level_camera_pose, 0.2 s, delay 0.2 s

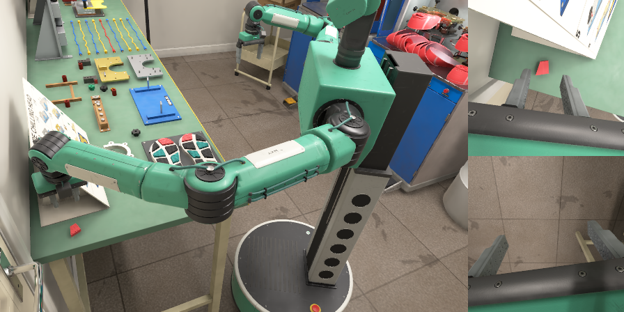R 129 648 1505, 0 100 -1, -81 -1 -58, 110. L -385 710 632, -15 97 20, 84 1 55, 41. Base. Camera 1700, 6 63 77, 100 -9 0
R532662626500600499419499442110 L404678408485597520584501555041 B500500500

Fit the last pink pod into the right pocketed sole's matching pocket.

R533662626 L403679408485597520582501557041
